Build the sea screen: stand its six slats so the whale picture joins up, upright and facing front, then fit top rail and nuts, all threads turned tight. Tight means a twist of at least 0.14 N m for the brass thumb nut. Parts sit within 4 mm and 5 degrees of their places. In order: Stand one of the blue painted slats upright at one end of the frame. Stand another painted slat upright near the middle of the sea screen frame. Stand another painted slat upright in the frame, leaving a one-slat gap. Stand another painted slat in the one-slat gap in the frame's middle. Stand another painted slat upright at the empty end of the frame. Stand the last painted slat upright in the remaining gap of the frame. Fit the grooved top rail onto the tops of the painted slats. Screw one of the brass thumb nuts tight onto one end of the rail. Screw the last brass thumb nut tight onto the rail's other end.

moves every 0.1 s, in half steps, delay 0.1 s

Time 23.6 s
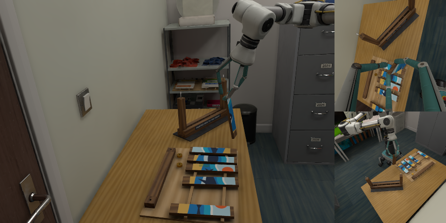C522 R550587503467591524579541454030t500485696i524507698m476507698e640524541

R538496640508518514500
R538496640508518514500
R538498638508518514500
R538498640508518514500e596462493
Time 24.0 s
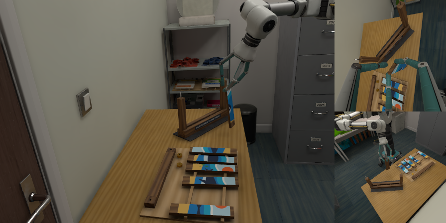C522 R555587526463588531571548448030t500485696i524507698m476507698e659517544

R538496640508518514500e589468490
R534496638508518514500
R530496633508518514500
R518498624508514512500
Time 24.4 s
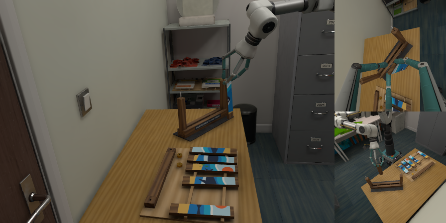C522 R560586549460583538562555444030t500485696i524507698m476507698e673511543

R505500613507512509500
R490502596504508506500
R478502582503506503500
R471502562
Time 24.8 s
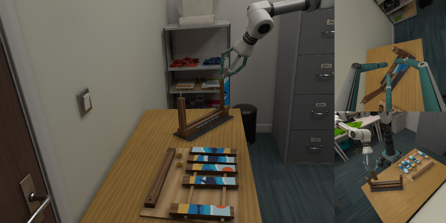C522 R561587567459580543556560442030t500485696i524507698m476507698e678509542

R471500545
R477500528
R486498516
hold
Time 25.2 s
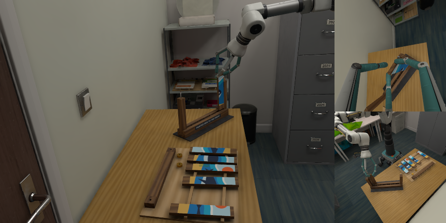C522 R556588575459580544555560442030t500485696i524507698m476507698e674511543

hold
hold
hold
hold
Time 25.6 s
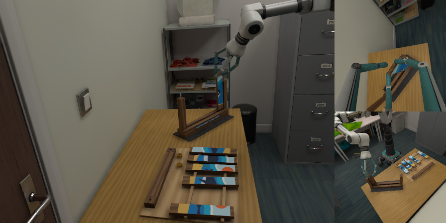C522 R555588575459580544555560442030t500485696i524507698m476507698e673511543

hold
R501496496
hold
hold
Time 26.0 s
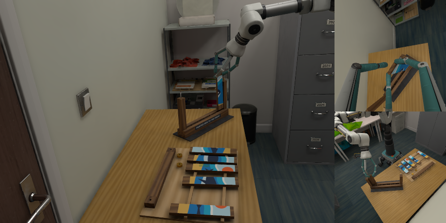C522 R555588575459580544555560442030t500485696i524507698m476507698e673511543

hold
hold
R501496496
hold
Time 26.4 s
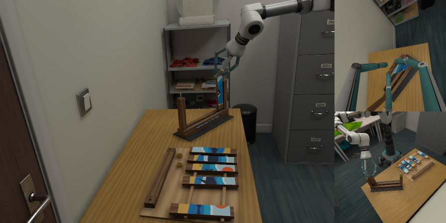C522 R555588575459580544555560442030t500485696i524507698m476507698e673511543

hold
hold
hold
hold
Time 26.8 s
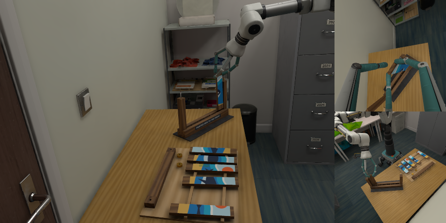C522 R555587575459580544555560442030t500485696i524507698m476507698e673511543

hold
hold
hold
hold
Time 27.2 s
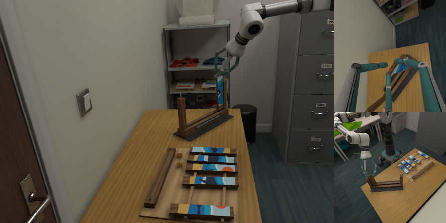C522 R555588575459580544555560442030t500485696i524507698m476507698e673511543

hold
hold
hold
hold
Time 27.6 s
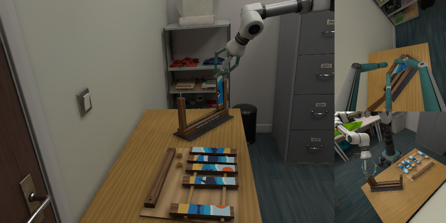C522 R555588575459580544555560442030t500485696i524507698m476507698e673511543

hold
hold
hold
hold
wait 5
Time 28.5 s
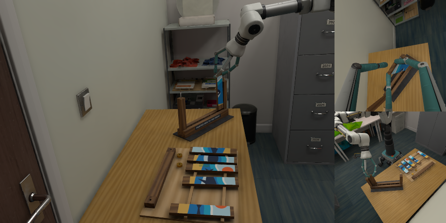C522 R555588575459580544555560442030t500485696i524507698m476507698e673511543

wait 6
R500496500
R499498502499500502500
R497500503
R496502505
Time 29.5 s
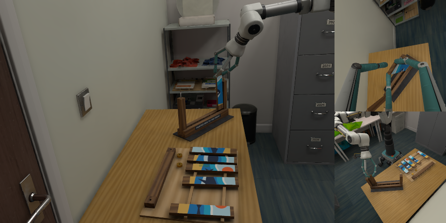C522 R555588576459580544554560442030t500485696i524507698m476507698e673511543

R496502505
R496502505
R497502503
R500504500
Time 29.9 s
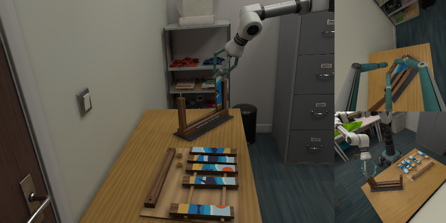C522 R554588577459580544554560441030t500485696i524507698m476507698e672511543

R501508498
R503512497
R503512497
R503512499
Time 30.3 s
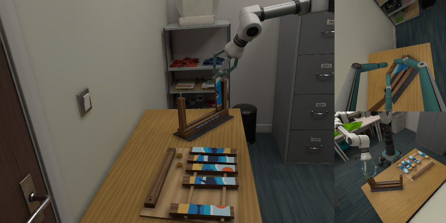C522 R554590577459580544554560442030t500485696i523505698m476507698e671512543

hold
hold
hold
hold
R502498501
